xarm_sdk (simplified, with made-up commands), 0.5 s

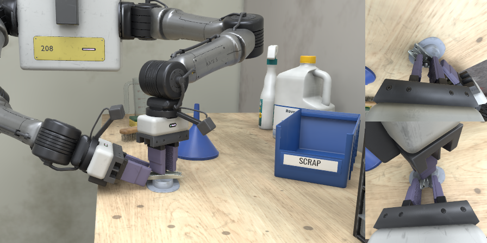R 564 219 26, -9 91 -39, 99 10 0, 26. L 559 261 40, 0 0 -100, 63 -78 0, 19. Camera 1316 222 277, -98 10 -19, 10 99 2
right.set_servo_cartesian([563.9, 218.6, 26.2, 180.0, -66.8, 95.8])
right.set_gripper_position(240)
left.set_servo_cartesian([558.9, 261.3, 40.3, -179.9, 0.0, 39.2])
left.set_gripper_position(171)

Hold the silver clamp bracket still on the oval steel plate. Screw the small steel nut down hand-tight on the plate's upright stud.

right.set_servo_cartesian([563.8, 218.7, 26.4, 179.9, -66.9, 95.8])
right.set_gripper_position(196)
left.set_servo_cartesian([559.1, 261.4, 40.6, -179.9, 0.0, 39.2])
left.set_gripper_position(89)
